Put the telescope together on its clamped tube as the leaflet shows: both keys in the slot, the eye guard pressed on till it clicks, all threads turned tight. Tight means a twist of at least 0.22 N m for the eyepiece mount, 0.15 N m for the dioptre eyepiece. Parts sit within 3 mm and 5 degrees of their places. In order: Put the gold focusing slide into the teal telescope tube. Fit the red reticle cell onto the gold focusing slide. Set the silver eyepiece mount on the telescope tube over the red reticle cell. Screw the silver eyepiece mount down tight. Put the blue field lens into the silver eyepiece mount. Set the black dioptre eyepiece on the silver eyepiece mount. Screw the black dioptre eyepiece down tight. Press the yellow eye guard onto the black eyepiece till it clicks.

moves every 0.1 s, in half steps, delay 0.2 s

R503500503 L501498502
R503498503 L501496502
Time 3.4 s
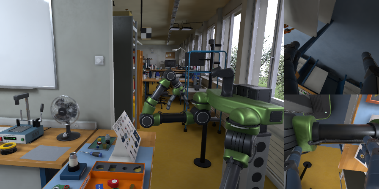C510 R567583570500600500401500485126t500426646i512574647m488574647e513604566 L529694329472588461594533508126t500575645i512426647m488426647e582666412

R503492503e500498500 L501490502e497492499
R501486502e500490500 L503482501e498484501
R501476502e500480500 L503474501e500476500
R503468501e500472500 L503466501e500466500
R503460503e500464500 L503458501e498458501
R503452503e500456500 L501450502e498450501
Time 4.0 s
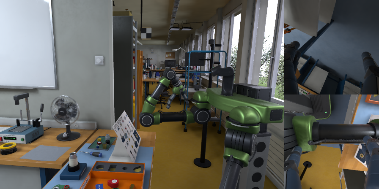C510 R567580570500600500401500485126t500425646i512574647m488574647e513601566 L529691329472588461594533508126t500575645i512426647m488426647e582663411

R503444503e500448500 L501442502e497444499
R503436503e500440500 L501434502e497442499
R503434501e499438498 L503432501e497440497
R503436501e499440498 L503434501e497442499
R503442501e499446498 L503438501e497442499
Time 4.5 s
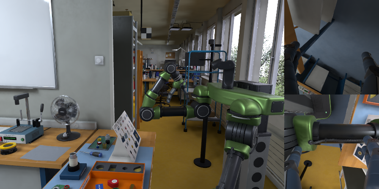C510 R567570570500600500401500485126t500425646i512574647m488574647e513593566 L529681329472588461594533508126t500575645i512426647m488426647e582655411

R501444504e500450500 L501442502e498444501
R501446504e500450500 L501442504e498444501
R501444504e500448500 L501442504e498444501
R503446503e500450500 L503444503e498444501
R503444503e500448500 L503442501e498444501
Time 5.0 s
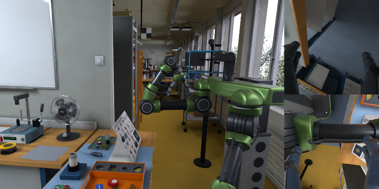C510 R567558570500600500401500485126t500425646i512574647m488574647e513581566 L529669329472588461594533508126t500575645i512426647m488426647e581644411

R503446501e500450500 L503444501e498444501
R503444501e499448498 L501442502e497442499
R503444501e499448498 L501442502e498442501
R503446501e500450500 L501442502e498442501
R503442503e500448500 L503440501e498442501
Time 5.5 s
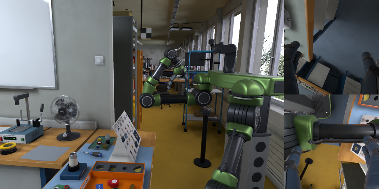C510 R567546570500600500401500485126t500425646i512574647m488574647e513567566 L529657329472588461594533508126t500575645i512426647m488426647e581630411

R503444503e500448500 L503440503e498442501
R503444503e500448500 L503442503e498442501
R503442503e500446500 L503440503e498442501
R503442503e500448500 L501442502e497442499
R503444503e500448500 L501442502e497442499
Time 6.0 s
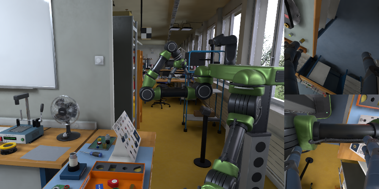C510 R567536570500600500401500485126t500425646i512574647m488574647e513558566 L529647329472588461594533508126t500575645i512426647m488426647e581621411

R503446503e500450500 L501442502e497442499
R503444501e500448500 L501440502e497442499
R503444503e500448500 L503440501e497444499
R503448503e500452500 L503446501e498446501
R503446503e500452500 L503446503e498446501
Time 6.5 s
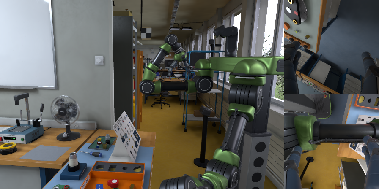C510 R567524570500600500401500485126t500425646i512574647m488574647e513545566 L529634329472588461594533508126t500575645i512426647m488426647e581608411

R501448504e500452500 L503446503e498444501
R501444504e499450498 L501442504e498442501
R503444503e499448498 L501442502e498442501
R503444503e499448498 L501440502e497442499
R503444503e499448498 L503442501e497444499
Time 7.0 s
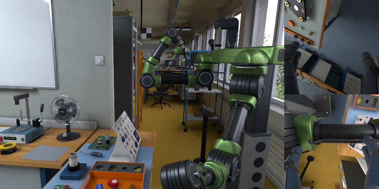C510 R567513570500600500401500485126t500425646i512574647m488574647e513534566 L529624329472588461594533508126t500575645i512426647m488426647e581597411

R503446503e500450500 L503442503e497444499
R503446503e500452500 L503444503e498444501
R503444503e500448500 L503442503e498442501
R503444503e499450498 L503442501e498442501
R503444503e499450498 L503442501e497442499
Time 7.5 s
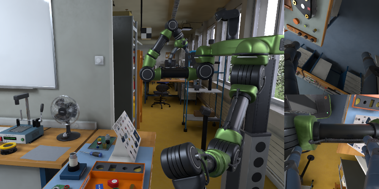C510 R567502570500600500401500485126t500425646i512574647m488574647e513523566 L529613329472588461594533508126t500575645i512426647m488426647e581586411

R503446503e499450498 L501442502e497442499
R503444503e500450500 L501442504e497442499
R503448503e500452500 L501444504e498442501
R503452503e502458499 L503450503e499444503
R503460503e502466499 L503458503e501450502
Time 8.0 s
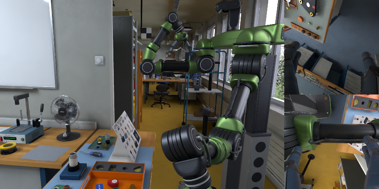C510 R567492569500600500401500485126t500426646i512574647m488574647e513514566 L529603329472588461594533508126t500575645i512426647m488426647e581577411

R503468503e502474499 L503466503e498460501
R503478503 L503476501e498472501
L501484502
hold
hold
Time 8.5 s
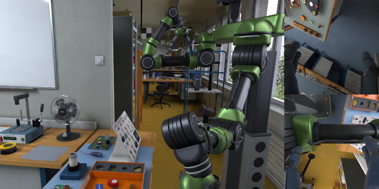C510 R567485570500600500401500485126t500425646i512574647m488574647e513506566 L529596329472588461594533508126t500575645i512426647m488426647e582568412

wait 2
B500500499
B501501495
B502502488
R501498504 B504503481
B506504474
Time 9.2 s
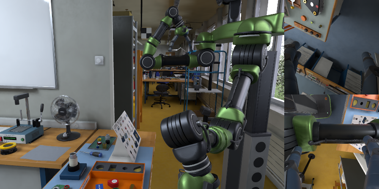C510 R568485570500600500401500485126t500425646i512574647m488574647e513506566 L528595329472588461594533507126t500575645i512426647m488426647e581567412

B507505468
B508506461
B510506455
B511507449
B512508443
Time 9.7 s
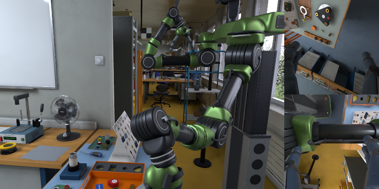C510 R570484574500600500400500496126t500425646i512574647m488574647e516506576 L506596338468588464594533497126t500575645i512426647m488426647e567567415

B513509438
B514510434
B515510430
B516510425
B517511422
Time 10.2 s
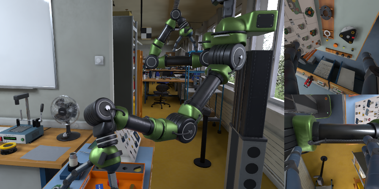C510 R579484582500600500402500520126t500425646i512574647m488574647e528506600 L459595370460588473591533475126t500575645i512426647m488426647e534567431

B517512420
B518512418
B518511416
B518511415
B518512415
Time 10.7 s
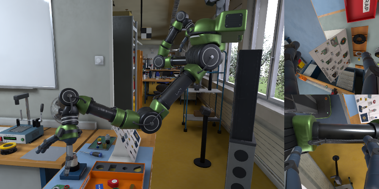C510 R590484589500600500411500545126t500425646i512574647m488574647e544506617 L418595415455588485581533452126t500575645i512426647m488426647e509567452

B518512415
B518512415
B518512417
B518511420
B517511422
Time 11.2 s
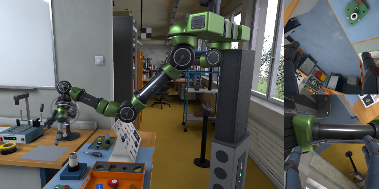C510 R607484592500600500432500573126t500425646i512574647m488574647e576506636 L386595489452588501559533427126t500575645i512426647m488426647e482567495

B516511425
B515510428
B514509433
B513509438
B512508443
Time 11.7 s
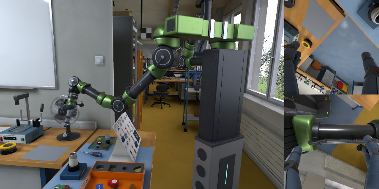C510 R620484591500600500455500589126t500425646i512574647m488574647e603505641 L379596554455588515536533413126t500575645i512426647m488426647e474567532

B511507448
B510507454
B509506460
B507505466
B505504473
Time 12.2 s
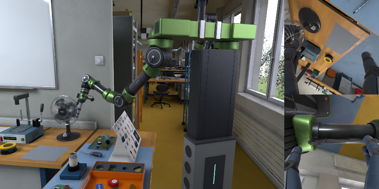C510 R630484587500600500473500596126t500425646i512574647m488574647e621505641 L386595598458588523519533408126t500575645i512426647m488426647e474567557

B504503480
B503502487
hold
hold
hold
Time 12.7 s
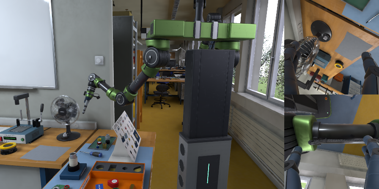C510 R633484586500600500481500598126t500426646i512574647m488574647e627505640 L391595616460588526511533406126t500575645i512426647m488426647e475567566

hold
hold
hold
E504501
E520505
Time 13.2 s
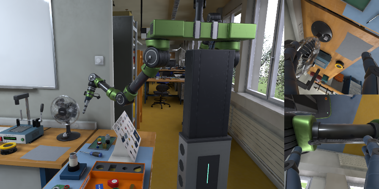C510 R633484585500600500482500598126t500425646i512574647m488574647e627506640 L391595616460588527511533406126t500575645i512426647m488426647e475567566

E546511
E577519
E607526
E632532
E650537
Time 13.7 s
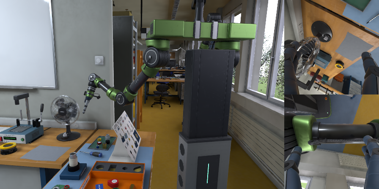C510 R633484586500600500481500598126t500425646i512574647m488574647e627505640 L391595616460588527511533406126t500575645i512426647m488426647e475567566

E659539
E660539
E652537
E636533
E612528
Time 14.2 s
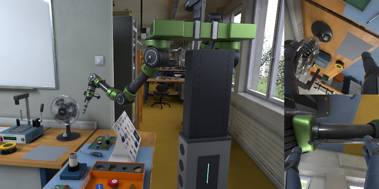C510 R633484586500600500481500598126t500425646i512574647m488574647e627505640 L391595616460588527511533406126t500575645i512426647m488426647e475567566

E581520
E548512
hold
hold
hold
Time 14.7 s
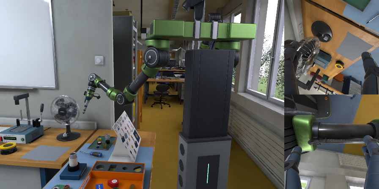C510 R633484586500600500481500598126t500425646i512574647m488574647e627505640 L391595616460588527511533406126t500575645i512426647m488426647e475567566

hold
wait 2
L517516493516488512500t500496500i500504500m500504500
L530538488533474519500t500488500i500512500m500512500
L551564482544458513500t500488500i500512500m500512500
L562580478548444499500t500489500i500511500m500511500
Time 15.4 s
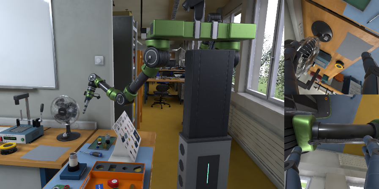C510 R633484586500600500481500598126t500425646i512574647m488574647e627505640 L391596616459587527512535407126t500574646i512427647m488427647e476568565

L572594475549436482500t500489500i500511500m500511500
L576606474547430470500t500489500i500511500m500511500
L576610476544426459500t500489500i500511500m500511500
L576610476537426450500t500489500i500511500m500511500
L574608476530424444500t500489500i500511500m500511500
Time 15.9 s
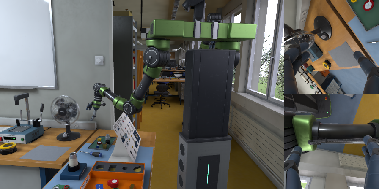C510 R633484585500600500481500598126t500425646i512574647m488574647e627506640 L404614612448578535548561437089t500553646i512448647m488448647e492582552

L572604477522426443500t500489500i500511500m500511500
L570600477513426441500t500489500i500512500m500512500
L567596479504426440500t500488500i500512500m500512500
L561588480493428437500t500496499i500503499m500503499
L553578483484434438500t500485496i500511497m500511497
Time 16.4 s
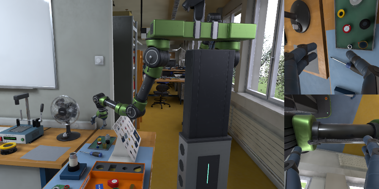C510 R633484586500600500481500598126t500425645i512574647m488574647e627506640 L418636607463589525590542484055t500537646i512465647m488465647e494584547

L542562487475446443500t500497499i500502499m500502499
L530546490473458450500t500487496i500511498m500511498
L519526494478474465500t500503502i500500502m500500502
Lt500494499i500505500m500504500
Lt500506502i500497501m500497501
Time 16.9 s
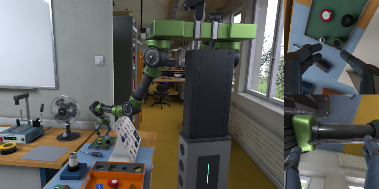C510 R633484586500600500481500598126t500425645i512574647m488574647e627506640 L428651605495600503598505520031t500523643i512475645m488475645e484578553

hold
Li500497501
Lt500502501
hold
L502498499
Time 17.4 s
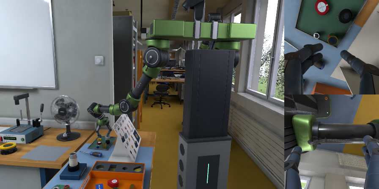C510 R633484586500600500481500598126t500425646i512574647m488574647e627506640 L429652604500600500597500524038t500528645i512473646m488473646e482577554

L504498499
L504496499
hold
hold
hold
L502520499
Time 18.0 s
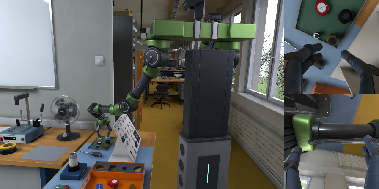C510 R633484586500600500480500598126t500425646i512574647m488574647e627506640 L429651604500600500597500524039t500529646i512473647m488473646e483577554

L503544501
L502568506
L502576508t500496500i500505500m500503501
L502568506t500495500m500504501
L503554501t500495500i500505500m500505500
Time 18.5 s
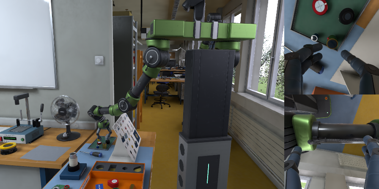C510 R633484586500600500480500598126t500425646i512574647m488574647e627506640 L429661605500600499597500524037t500528646i512474647m488473646e479574556

L502532499t500495500i500505500m500506500
L503514497t500495500i500505500m500506500
Lt500500499i500505500m500505500
Lt500497499i500502499m500502499
Lt500490497i500506498m500506498
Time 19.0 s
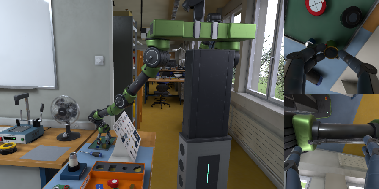C510 R633484586500600500480500598126t500425646i512574647m488574647e627506640 L429668606500600500597500524026t500523646i512480647m488480647e475570559

Lt500484494i500510496m500510496
Lt500483494i500512496m500512496
L501494497
L501474497503500501500i500513496m500513496
L501450497506500504500
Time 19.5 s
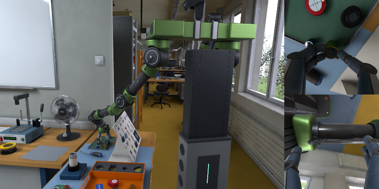C510 R633484586500600500480500598126t500425645i512574647m488574647e627506640 L429668606500600500597500524023t500520645i512481647m488480647e475570559

L501428491511504513500
L503416482516510524500
L499424456520528536500
L492438429519546546500
L481454401510564551500
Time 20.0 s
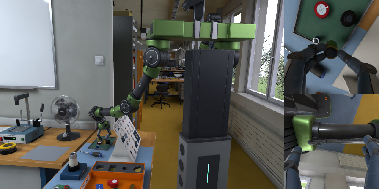C510 R633484586500600500481500598126t500425646i512574647m488574647e627506640 L428656604490599508598509519023t500520645i512481647m488480647e488581550

L474464385498576553500
L470470373482584550500
L466472366470588543500
L464472362458588532500
L462470361448588523500
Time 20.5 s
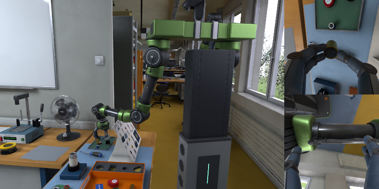C510 R633484585500600500481500598126t500424645i512574647m488574647e627506640 L422648582464591520586541470023t500520645i512481647m488481647e504589537

L462468363444588509500
L461466365444588495500
L460466370447586479500
L460466374454584467500
L461464378463582457500
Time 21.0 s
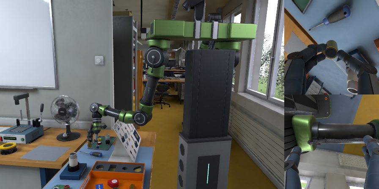C510 R633484586500600500481500598126t500424645i512574647m488574647e627506640 L414642555468594510547525415023t500520645i512481647m488481647e504590534

L462464380472584452500
L460460376479588461500
L460456368486594475500
L461456359492598488500
L462460357495600497500
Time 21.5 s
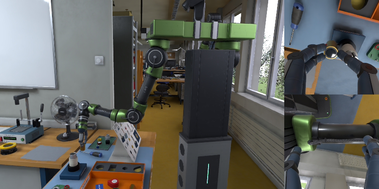C510 R633484586500600500481500598126t500424645i512574647m488574647e627506640 L406636531498600502493502400023t500520645i512481647m488481647e493587532

L462472357496600501500
L462484363497596503500
L467494384497582505500
L473500410499564504500
L484502444499540504500
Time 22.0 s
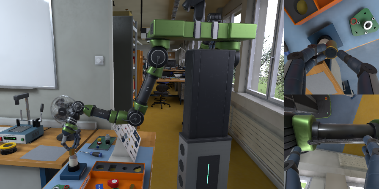C510 R633484585500600500481500598126t500424645i512574647m488574647e627506640 L399631506502600501437502422023t500520645i512481647m488481647e495587525

L492500469
hold
hold
hold
L502498499
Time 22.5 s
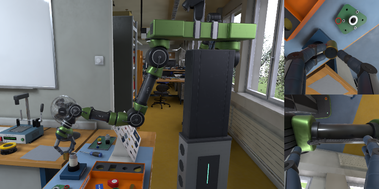C510 R633484586500600500481500598126t500425645i512574647m488574647e627506640 L396631497500600500421500439023t500520645i512481647m488481647e495587521

Lt500486495i500513495m500513495 B503499500
B512498500
B525495500
B536493501
B541492501
